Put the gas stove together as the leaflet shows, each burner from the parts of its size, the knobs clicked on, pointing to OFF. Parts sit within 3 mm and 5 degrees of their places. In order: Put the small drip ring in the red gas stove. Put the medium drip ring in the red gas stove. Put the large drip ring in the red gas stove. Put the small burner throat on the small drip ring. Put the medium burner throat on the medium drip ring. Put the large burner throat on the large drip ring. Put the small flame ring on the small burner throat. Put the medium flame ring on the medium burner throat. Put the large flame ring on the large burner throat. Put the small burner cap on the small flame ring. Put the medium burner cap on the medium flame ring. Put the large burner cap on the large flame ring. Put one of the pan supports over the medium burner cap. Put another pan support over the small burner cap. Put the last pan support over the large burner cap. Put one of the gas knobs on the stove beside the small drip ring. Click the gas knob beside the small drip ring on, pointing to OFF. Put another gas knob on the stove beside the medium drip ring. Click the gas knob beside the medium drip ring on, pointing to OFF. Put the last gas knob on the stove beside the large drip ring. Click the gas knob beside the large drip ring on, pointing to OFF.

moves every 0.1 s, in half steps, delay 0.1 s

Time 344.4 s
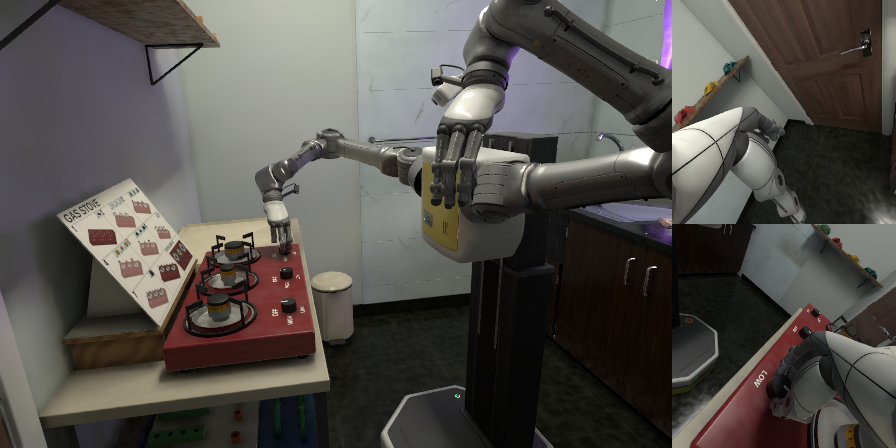C516 R454610557500600500526500403031t514525634i526573635m507572636r489544571e493539650 L542533397500600500553500585104t509510633i525388635m506387635r489387631e625525387

Rt501513498i499494499m500495498
Rt501512498r500500497
Rt501511498i499494499m500494499r500500497
Rt501511497i499493498m500494498r500500497
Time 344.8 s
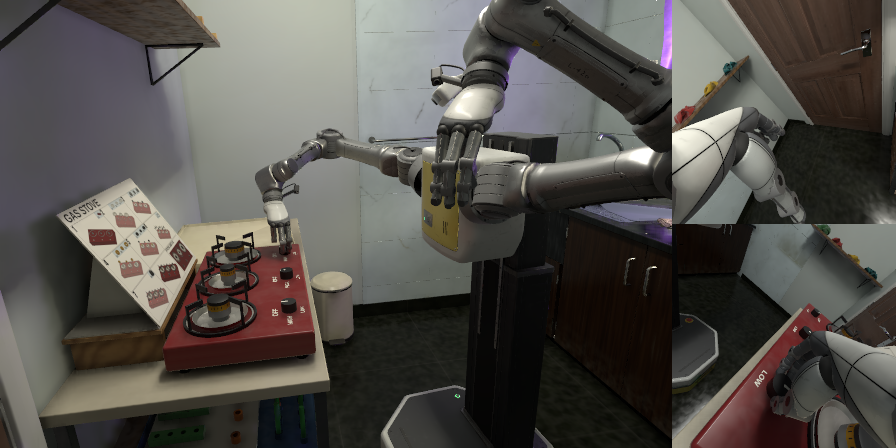C516 R454610557500600500526500403029t515527634i526573636m507572635r489544567e493539650 L542533397500600500553500585104t509510633i525388635m506387635r489387631e625525387

Rt500511497r500500497
Rt500511498r500501497
R501498502500496500500t500511498r500501497
R501498502500490500500t500511498r500501497
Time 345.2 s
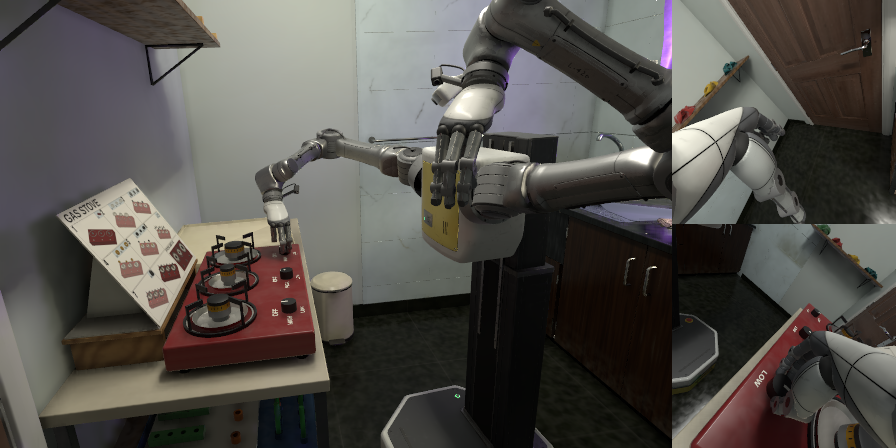C516 R454610557500600500527500404029t515526634i526572635m507571635r489545563e493539650 L542533397500600500553500585104t509510633i525388635m506387635r489387631e625525387

R501498502500488500500t500512498i499494499m500495499
Rt500512498r500501498
Rt500512498
Rt500511497m500495498r500502499
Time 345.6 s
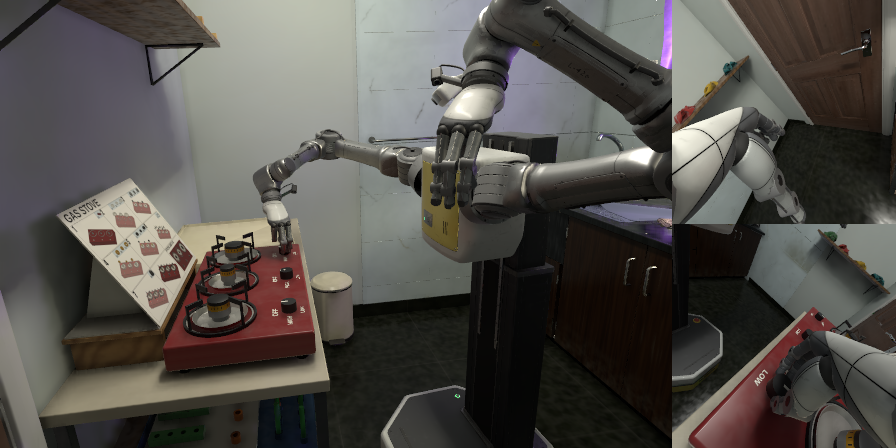C516 R454609557500600500532500405029t515527634i526573636m507572636r489546561e492540649 L542533397500600500553500585104t509510633i525388635m506387635r489387631e625525387

Rt500511497
R503500500t500506499i500497499m500497499r499500500
Rt500500501i500499500m500500501r500499500
R501502502t500499500i500501500m500501500
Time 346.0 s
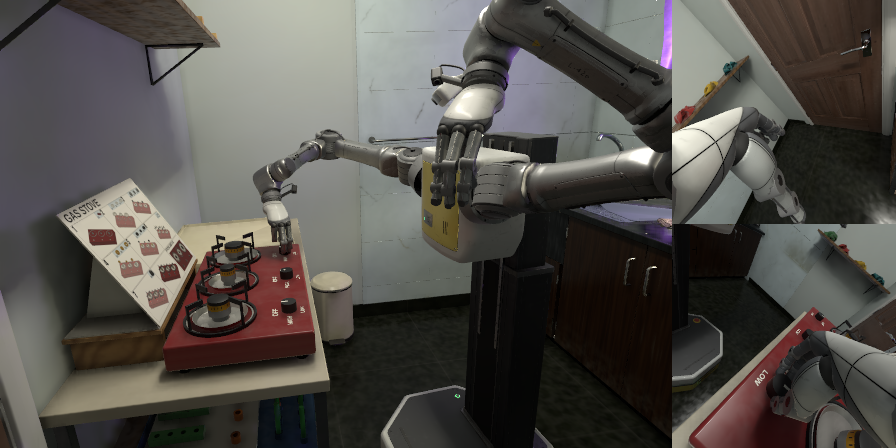C516 R454610557500600500532500405031t514525635i526573636m507572636r489546560e492540649 L542533397500600500553500585104t509510633i525388635m506387635r489387631e625525387

Rm500501500
R501496502t500500499i500502500m500501500
R501482502t500499500m500502500
R501472502t499495500i500505500m500505500r500500501
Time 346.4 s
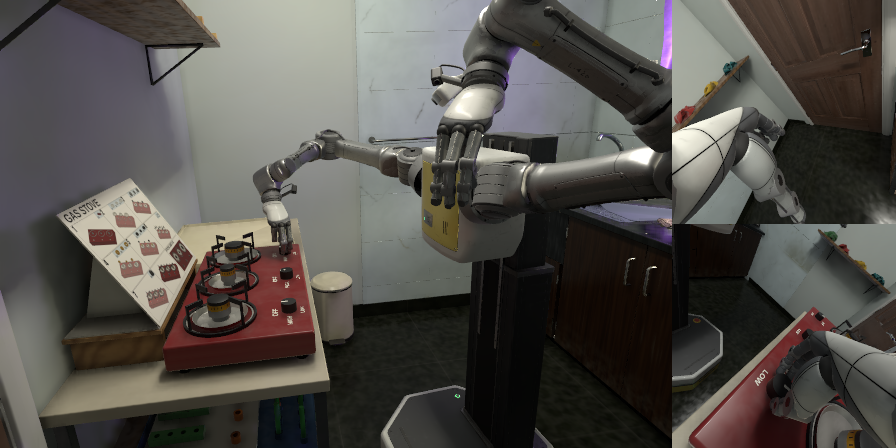C516 R454609557500600500532500405033t514525634i526575636m507574636r489546560e492539649 L542533397500600500553500585104t509510633i525388635m506387635r489387631e625525387

R503472500t499495500i500506500m500507500r500498505
R503478500t500497500m500505500r500499506
R501488502i500502500r500499506
R501494502r500499506
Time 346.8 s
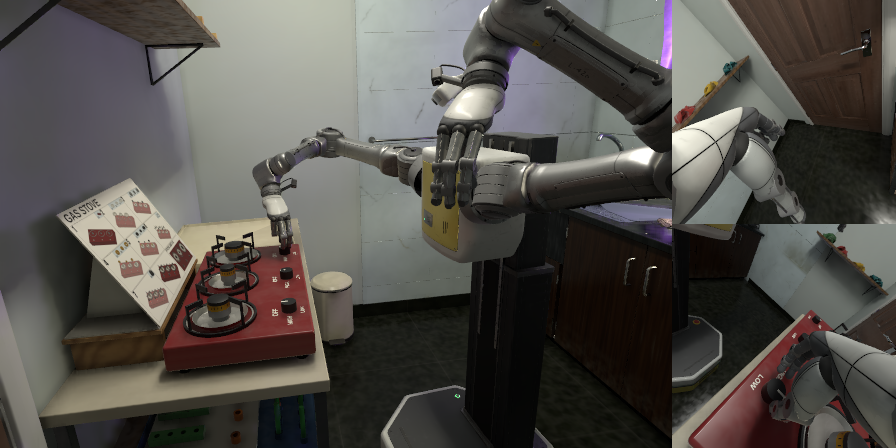C516 R454604557500600500532500405043t514521634i526581636m507580636r489544567e493538650 L542533397500600500553500585104t509510633i525388635m506387635r489387631e625525387

Rr500499505
hold
hold
R501512502
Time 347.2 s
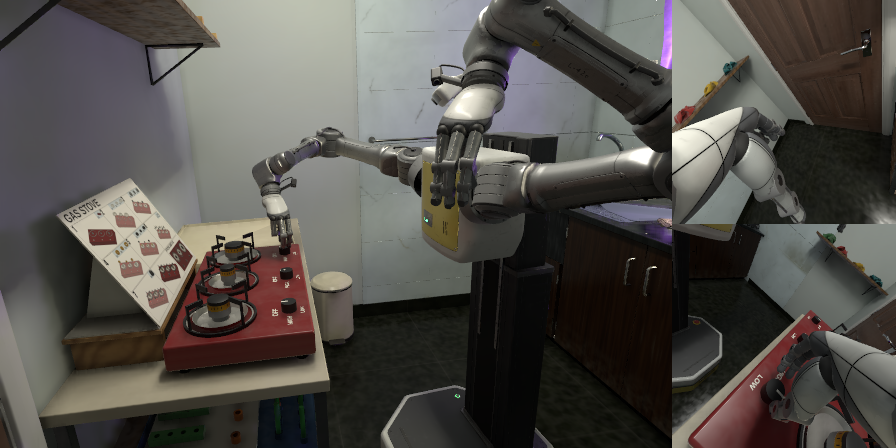C516 R454604557500600500532500405043t514521634i526581636m507580636r489543571e493538650 L542533397500600500553500585104t509510633i525388635m506387635r489387631e625525387

R501522502
R501526502
R501520502
R503512500
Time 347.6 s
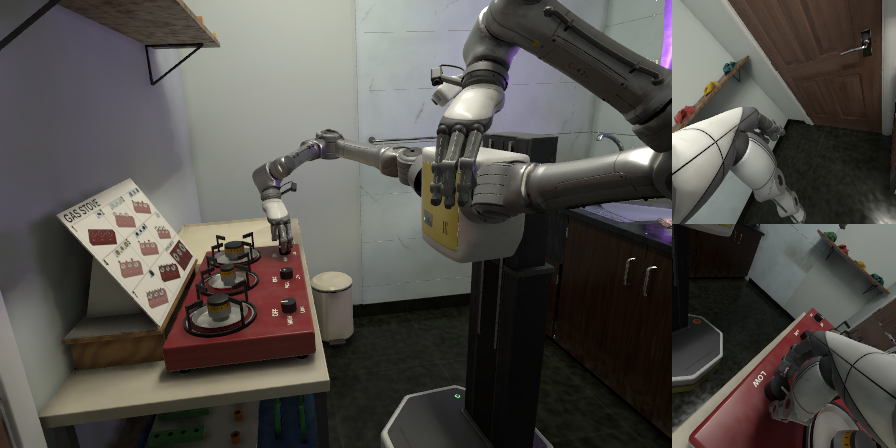C516 R454609557500600500532500405043t514521634i526581636m507580636r489543571e492540649 L542533397500600500553500585104t509510633i525388635m506387635r489387631e625525387

hold
hold
hold
Rt501504500i500495500m500495500
Rt501505500i500494499m500494499
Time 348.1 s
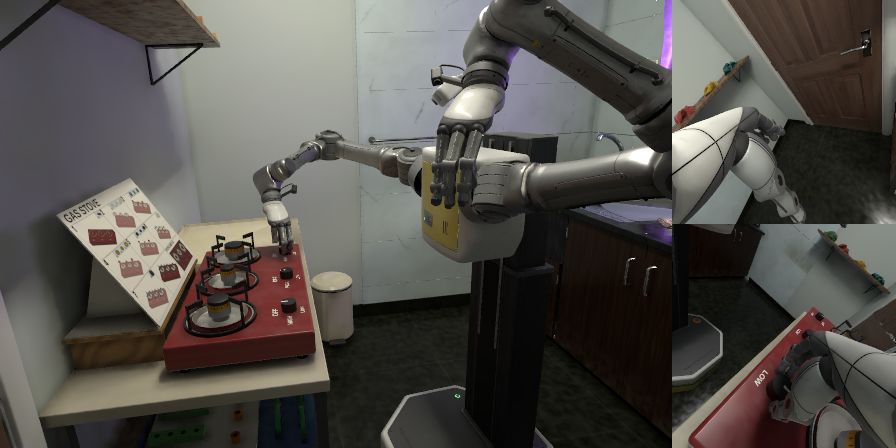C516 R454610557500600500532500405039t514523634i526578636m507578636r489543571e492540649 L542533397500600500553500585104t509510633i525388635m506387635r489387631e625525387

Rt501505500i500493499m500494499
Rt501505500i500494500m500494500
Rt501504500m500495500
Rt500499500i500501500m500498500
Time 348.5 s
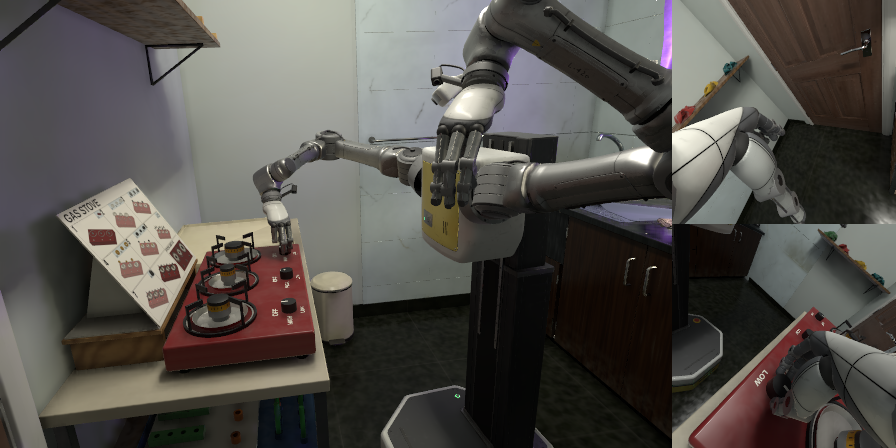C516 R454609557500600500532500405031t514525635i526573636m507572636r489543571e492540649 L542533397500600500553500585104t509510633i525388635m506387635r489387631e625525387

Rt500505499i499499499m500499499
Rt501510498i499497499m500497498r500500497
Rt501510498
Rt501509498i500496499r500500497
Rt500508498m500496499r500500497
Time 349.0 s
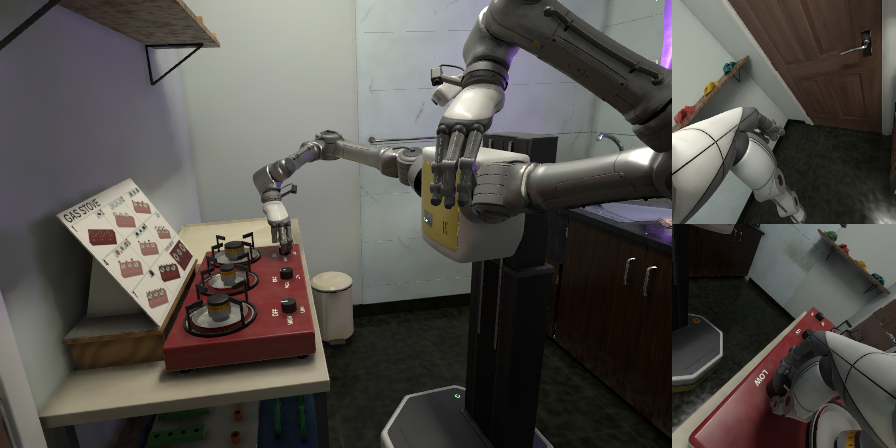C516 R454610557500600500532500405029t515527634i526573635m507573635r489544568e492540649 L542533397500600500553500585104t509510633i525388635m506387635r489387631e625525387

Rt500508499r500500497
Rt500508499r500500497
Rt500508499r500501497
hold
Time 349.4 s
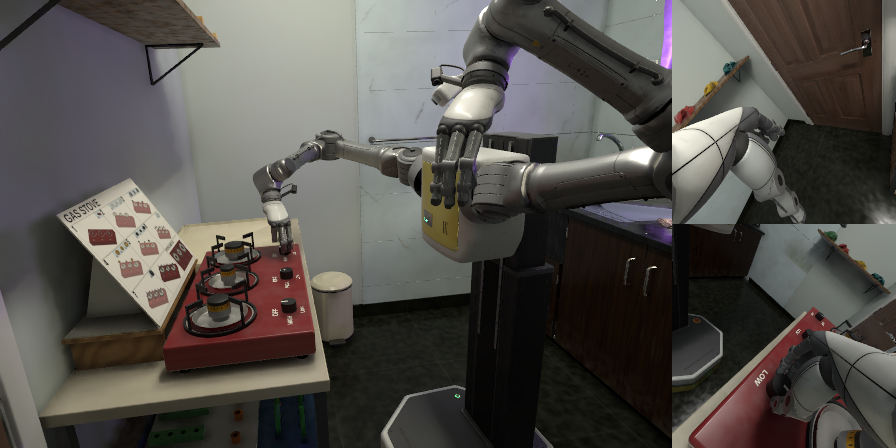C516 R454610557500600500532500405029t515527634i526573635m507572635r489544564e492540649 L542533397500600500553500585104t509510633i525388635m506387635r489387631e625525387

R501498502500496500500t500508498r500501497
R501498502500490500500
R501498502500486500500
R501498502500484500500t500508499r500502499
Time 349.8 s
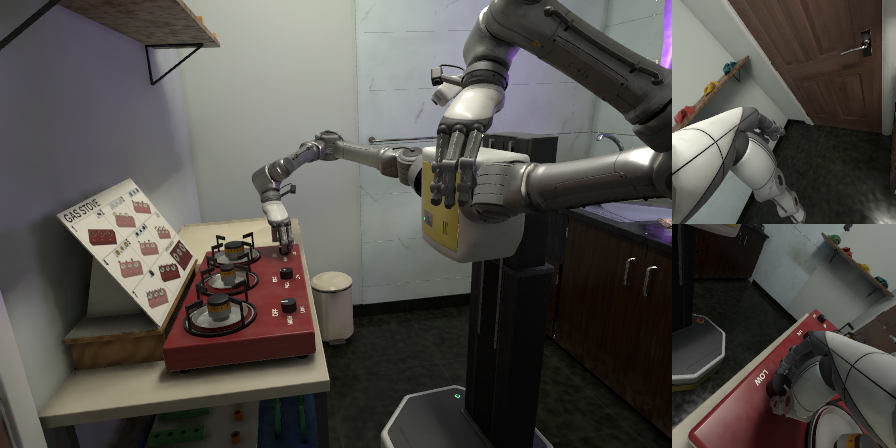C516 R454609557500600500539500408029t515527634i526573635m507572635r489545562e491541648 L542533397500600500553500585104t509510633i525388635m506387635r489387631e625525387

R501498502500488500500t500508499e492496489
R503500500500494500500
hold
hold
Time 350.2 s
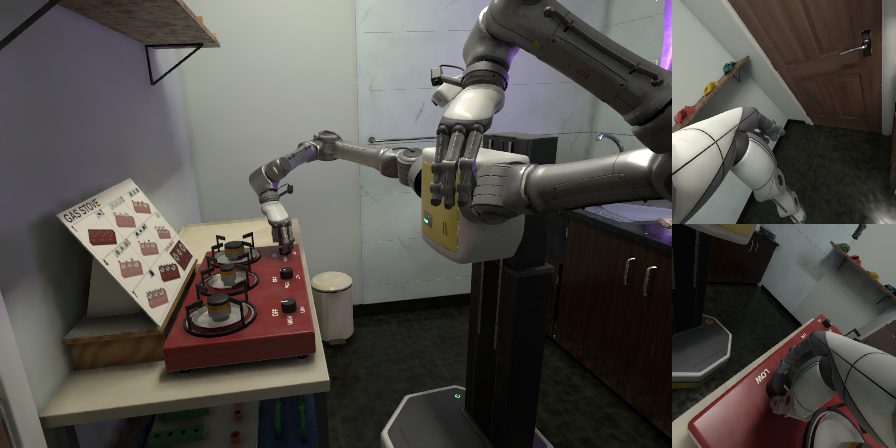C516 R454610557500600500543500410029t515527635i526573635m507572635r489547561e490540647 L542533397500600500553500585104t509510633i525388635m506387635r489387631e624525387

R501498502t500508498
Rt500504499i500498500m500498499
R501500502t500499500i500499500m500499500
Ri500501500m500501500
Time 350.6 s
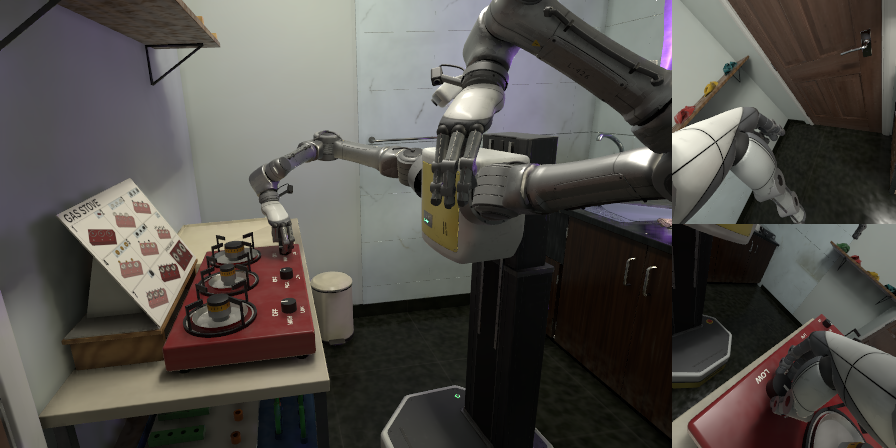C516 R454610557500600500543500410030t515526634i526573635m507573635r489547561e490540647 L542533397500600500553500585104t509510633i525388635m506387635r489387631e624525387

R501502502
R501494502t500499500i500502500m500502500
R501482502i500502500m500502500
R503472500t499495500i500505500m500505500
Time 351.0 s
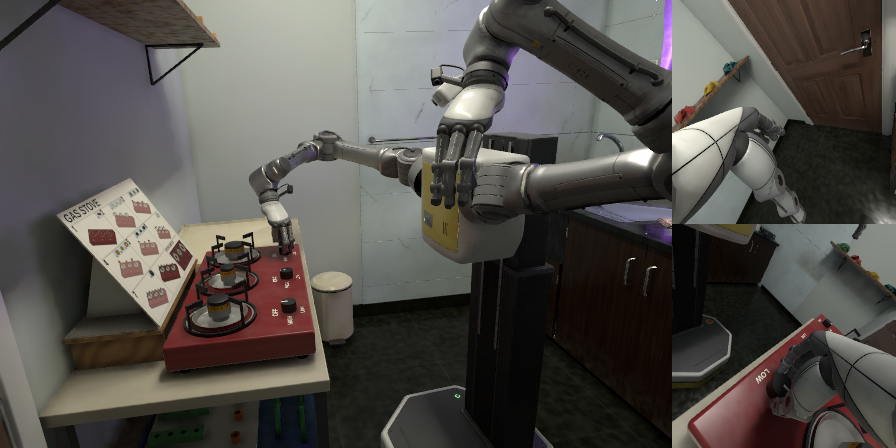C516 R454608557500600500543500409034t514525635i526575635m507575635r489547561e490540647 L542533397500600500553500585104t509510633i525388635m506387635r489387631e624525387

R504472502i500505500m500506500r500498505
R504480502t500497500r500499506
R501488502i499502500r500499506
Rr500499505
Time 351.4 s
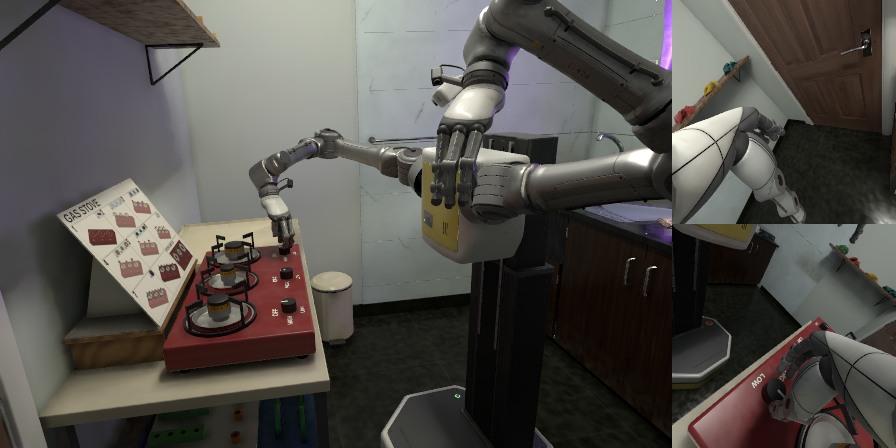C516 R454604557500600500543500410043t514521634i526580635m507580635r489545567e491539648 L542533397500600500553500585104t509510633i525388635m506387635r489387631e624525387

Rr500498504
R501498502r500499503
hold
Rr500500501
R498498511
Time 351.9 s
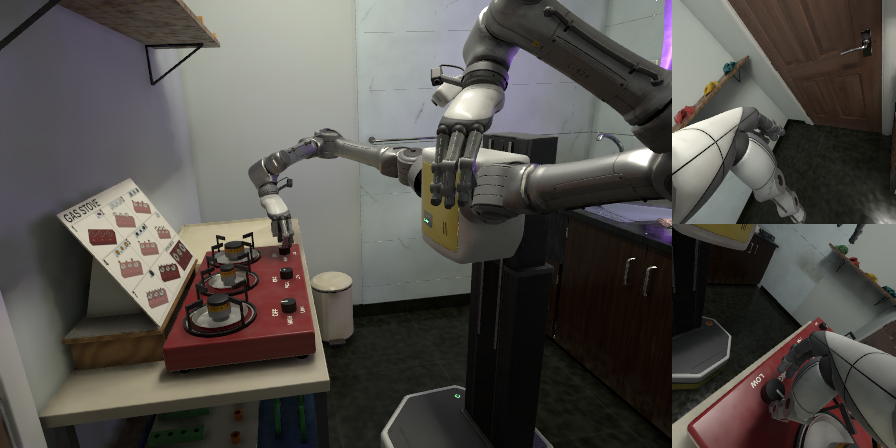C516 R454604557500600500543500410043t514521634i525580635m507580635r489544571e491539647 L542533397500600500553500585104t509510633i525388635m506387635r489387631e624525387

R490498527
R484500536
R485502533
R491506522
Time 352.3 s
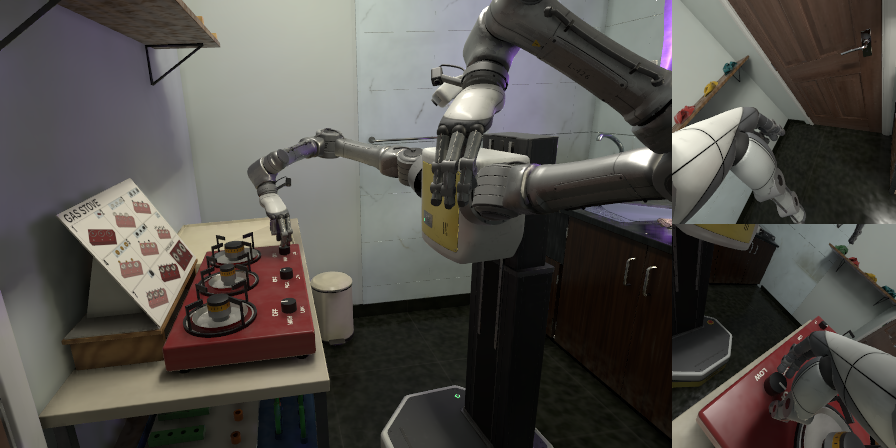C516 R452604562500600500542500409043t514521634i525580635m507580635r489544571e492539650 L542533397500600500553500585104t509510633i525388635m506387635r489387631e624525387

R497510510
R500514503
R501516502
R501522502
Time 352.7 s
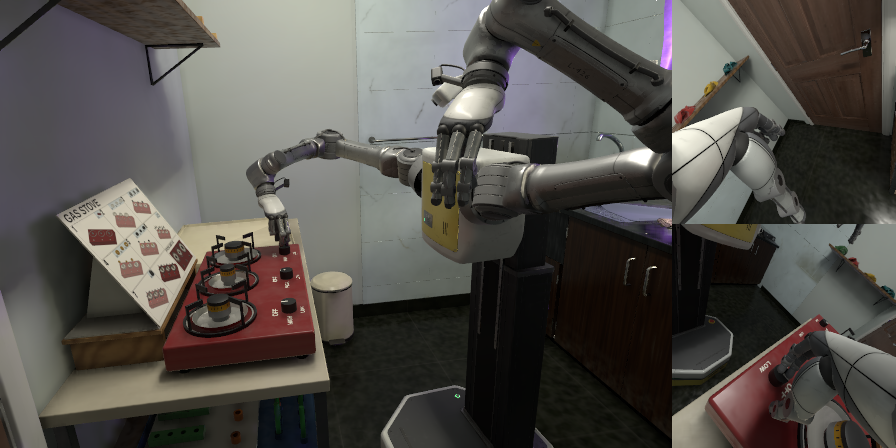C516 R451605564500600499543499410042t514521634i525579635m507579635r489544571e492540650 L543533397499600500553500585104t509510633i525388635m506387635r489387631e624525387

R500528503
R501530504m499502501
R499530506i500503502
Rm499503502
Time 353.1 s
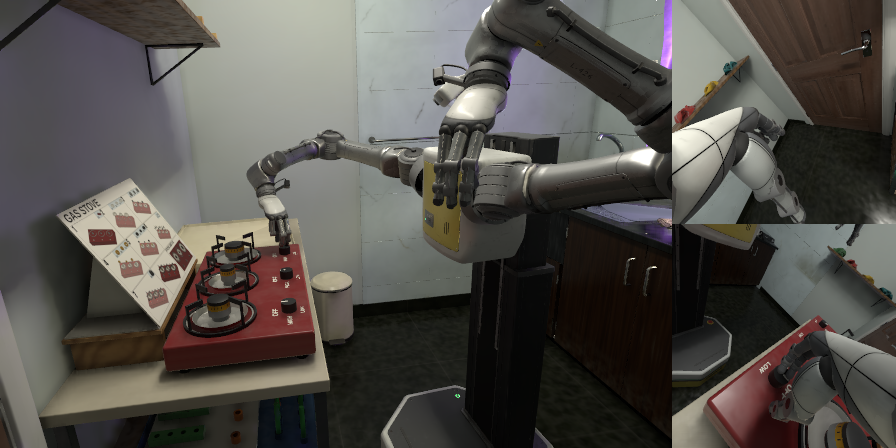C516 R451606563501600498543498410041t514521634i525578634m507578634r489544571e492541650 L543533397499600500553500585104t509510633i525388635m506387635r489387631e624525387

Ri501504503m500504503
hold
R499520506i501505502
R501504504m500504502e498492497
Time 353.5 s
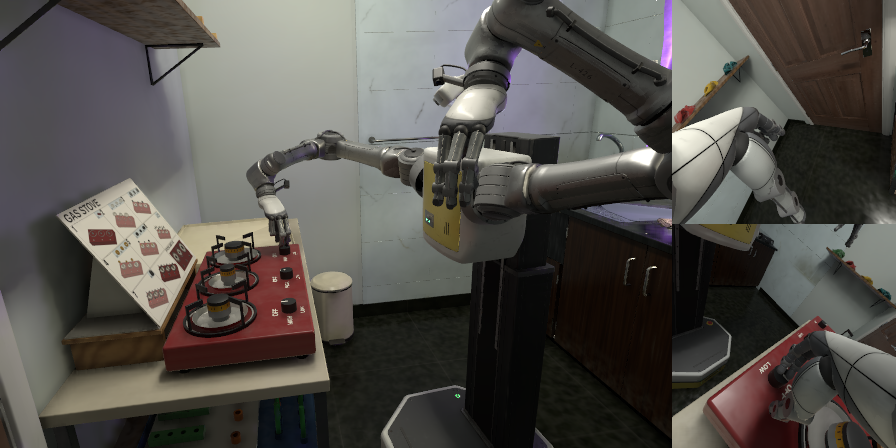C516 R451606564501600497543497410041t514521634i526578635m507579635r489544571e492541650 L543533397499600500553500585104t509510633i525388635m506387635r489387631e624525387

R505496496i500505501m500504502e495488494
R513494481e493488490
R520494470
R521496467i500498499m500502500
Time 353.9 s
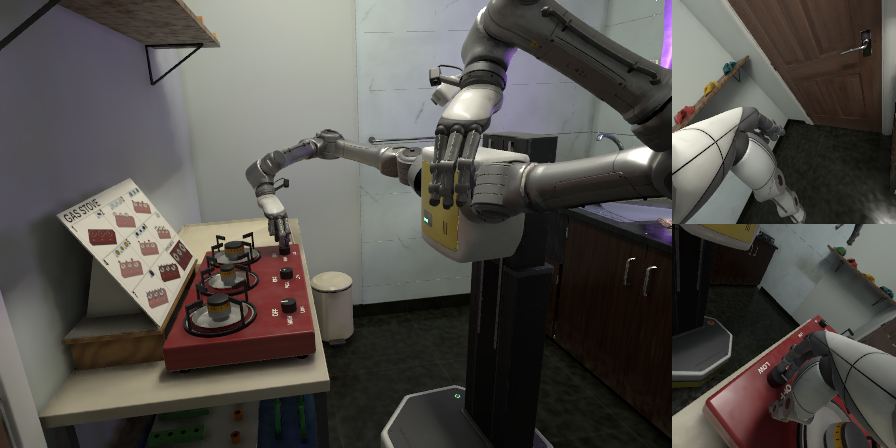C516 R452605561501600500543499409045t514521634i526583637m507582637r489544571e492539649 L542533397500600500553500585104t509510633i525388635m506387635r489387631e625525387

R517504475m500500499
R509514488i500498499m500498499
R503522498m500498499
R501524502i500499500
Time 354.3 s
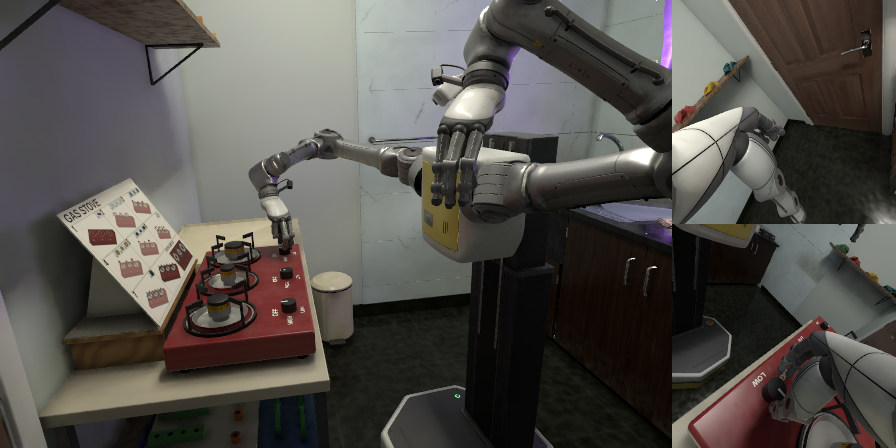C516 R454607557500600500543500410044t514521634i526581635m507582636r489544571e490540647 L542533397500600500553500585104t509510633i525388635m506387635r489387631e625525387

R502520503
R501514502
R501506502
hold
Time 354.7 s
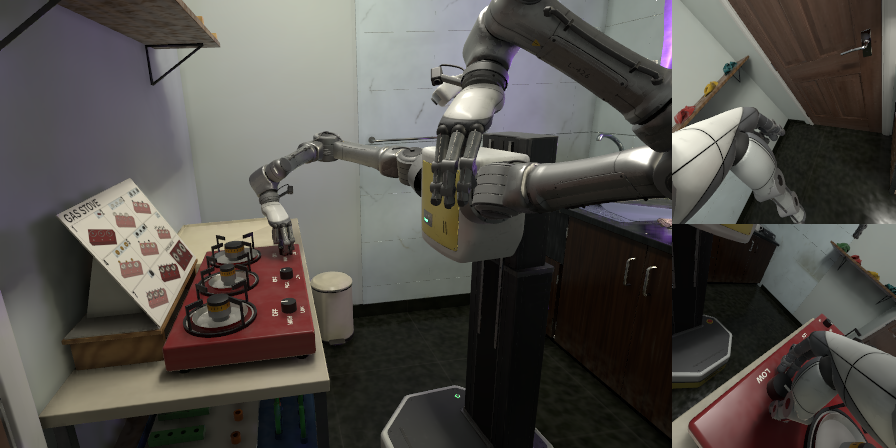C516 R454611557500600500543500410043t514521634i526580636m507581636r489544571e490542647 L542533397500600500553500585104t509510633i525388635m506387635r489387631e625525387

hold
hold
Rt501504500i500496500m500496500
Rt501506500i500494500m500495500
Rm500495500
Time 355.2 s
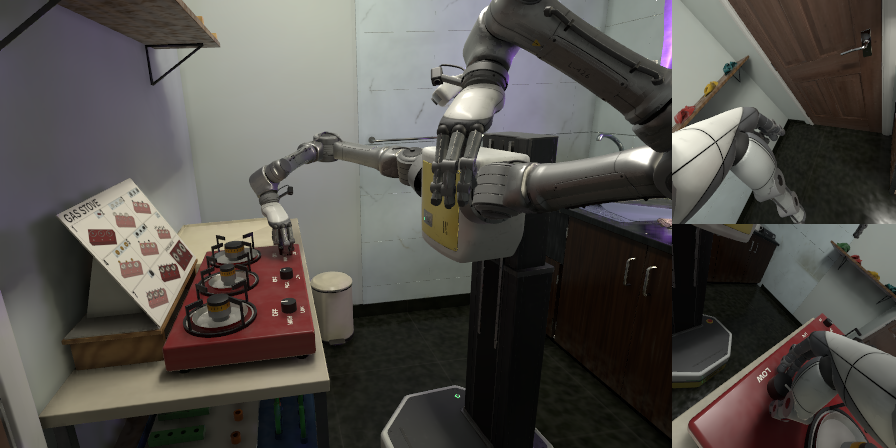C516 R454611557500600500543500410035t514525634i526575636m507577636r489544571e490542647 L542533397500600500553500585104t509510633i525388635m506387635r489387631e625525387

Rt501505500i500494500m500495500
Rt501505500i500494500m500495500
Rt500500499i500499500m500495500
Rt500502499i499498499m500499499
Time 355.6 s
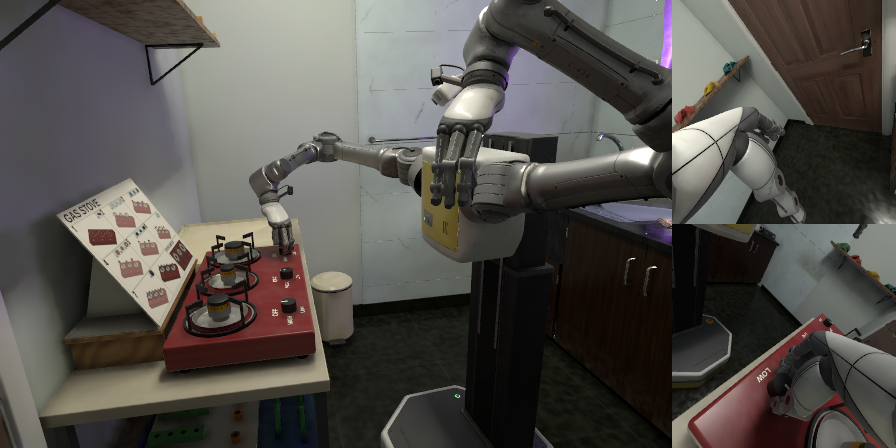C516 R454611557500600500543500410031t515526634i526573636m507573636r489544571e490542647 L542533397500600500553500585104t509510633i525388635m506387635r489387631e625525387

Rt501507499i499496499m500498499r500500499
R501496502t501507499r500500497
R501490502
R501488502r500500497
R503488500r500501497
R503488500t500505499
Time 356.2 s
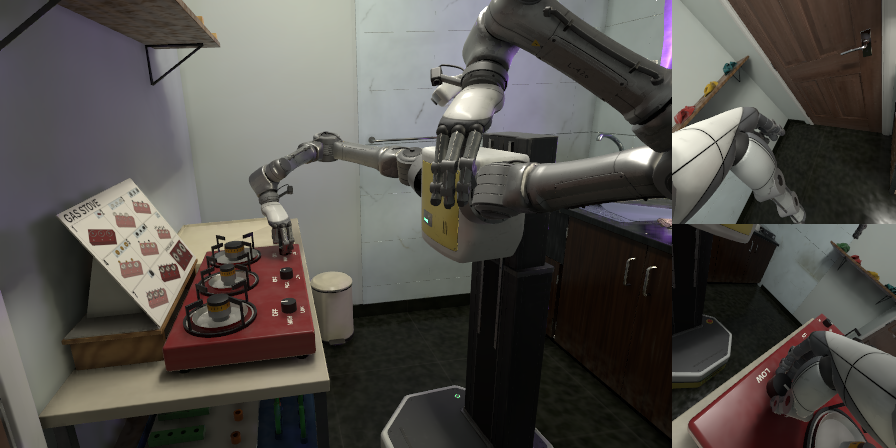C516 R454610557500600500543500409030t515527634i526573636m507573636r489544567e490541648 L542533397500600500553500585104t509510633i525388635m506387635r489387631e625525387

hold
R501492502
hold
hold
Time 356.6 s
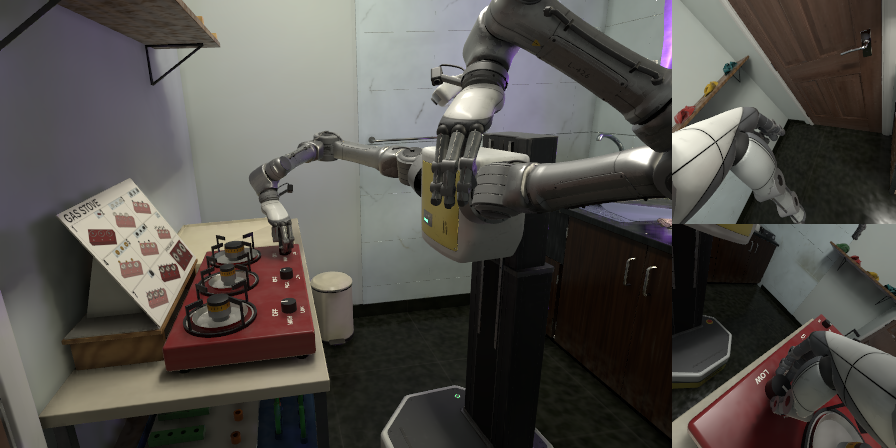C516 R454609557500600500543500409030t515527634i526573636m507573636r489545566e490541648 L542533397500600500553500585104t509510633i525388635m506387635r489387631e625525387

hold
R503474500t500503499i500498499m500499499
R503448500t500499500i500499500m500499500e503476498
R504420502i500501500m500501500e506464498
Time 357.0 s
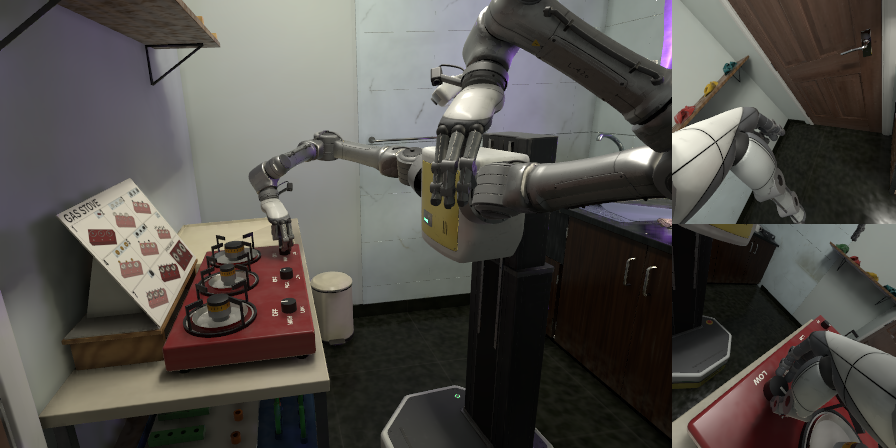C516 R454604557500600500543500410027t515528634i526572635m507572635r489545566e491539648 L542533397500600500553500585104t509510633i525388635m506387635r489387631e625525387

R507406502t499496500i500506500m500504500r500499502e509460498
R518400504t499494500i500508500m500507500r500499504e515460504
R534406505t499493500i500508500m500508500r500499504e523460511
R549422509t499495500i500505500r500500503
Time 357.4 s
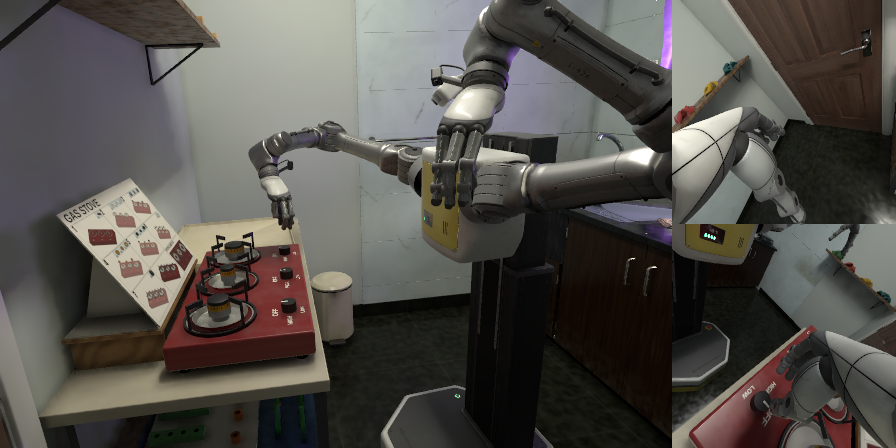C516 R457585558500600500543500409041t514522634i526580636m507579635r489544569e495530649 L542533397500600500553500585104t509510633i525388635m506387635r489387631e625525387

R557444510r500500502
R556466511
R546478508
R526490505
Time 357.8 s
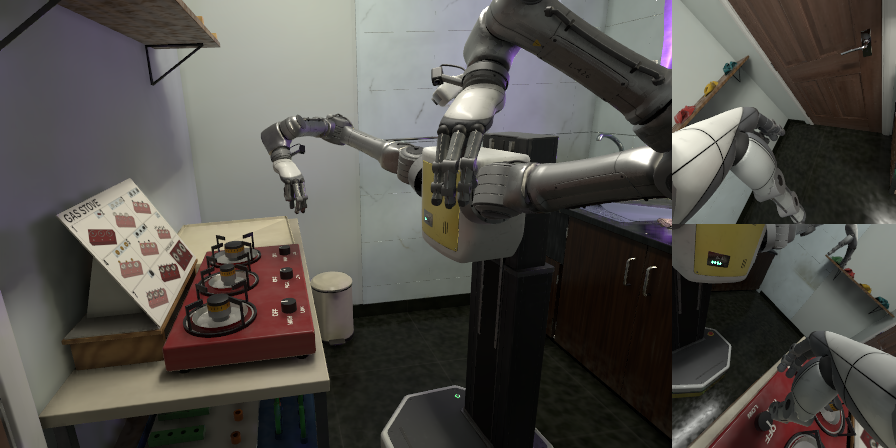C516 R468576559500600500542500409046t513520634i526582636m507582635r489544571e501526654 L542533397500600500553500585104t509510633i525388635m506387635r489387631e625525387

hold
hold
hold
R503498500
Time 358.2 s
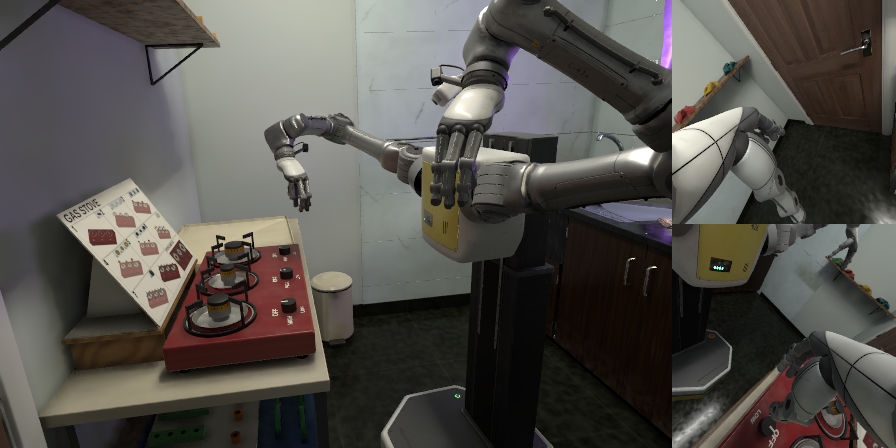C516 R469576560500600500543500409046t513520634i526582636m507582635r489544571e501526654 L542533397500600500553500585104t509510633i525388635m506387635r489387631e625525387

hold
hold
hold
hold
hold
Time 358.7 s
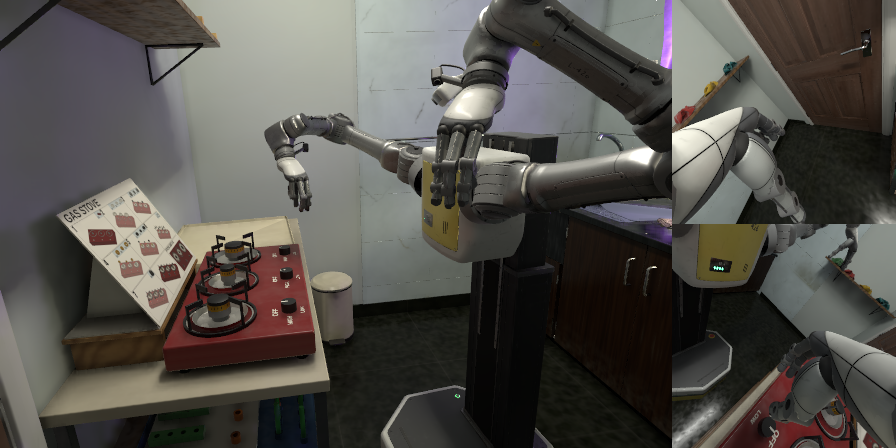C516 R469576559500600500543500410046t513520634i526582636m507582635r489544571e501526654 L542533397500600500553500585104t509510633i525388635m506387635r489387631e625525387

hold
hold
hold
hold
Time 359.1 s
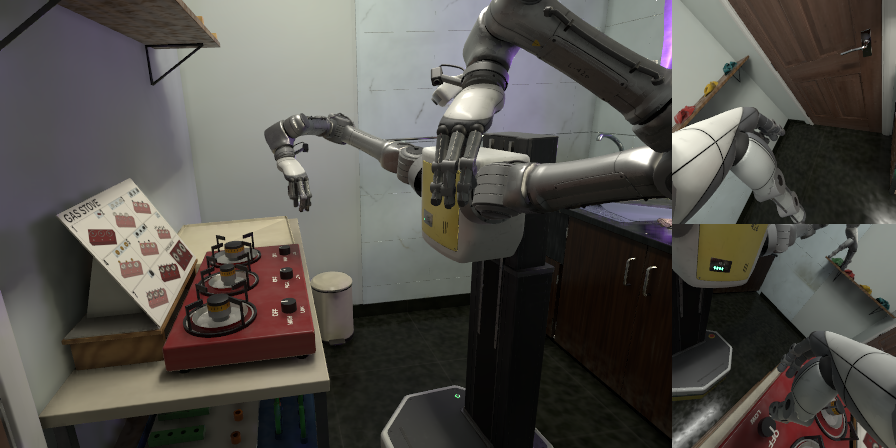C516 R469576559500600500543500410046t513520634i526582636m507582635r489544571e501526654 L542533397500600500553500585104t509510633i525388635m506387635r489387631e625525387

done
